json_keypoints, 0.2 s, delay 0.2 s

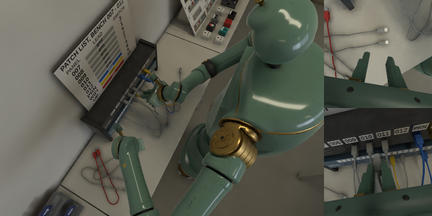R 450 104 200, 76 5 -65, 7 -100 0, 14. L 377 343 175, 17 -16 -97, -71 -71 0, 33. Base. Camera 165 437 998, 21 -35 -91, -88 -47 -2
{"right": {"points": [358.9, 98.3, 277.1, 449.1, 121.3, 199.4, 451.5, 87.6, 199.6]}, "left": {"points": [356.9, 362.2, 291.6, 358.1, 324.1, 174.8, 395.5, 361.2, 174.9]}, "base": [0.0, 0.0, 0.000]}

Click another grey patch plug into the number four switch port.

{"right": {"points": [375.0, 145.6, 248.3, 469.7, 155.8, 174.6, 469.7, 135.8, 174.6]}, "left": {"points": [357.1, 362.1, 291.5, 358.3, 323.8, 174.7, 395.7, 361.0, 174.8]}}
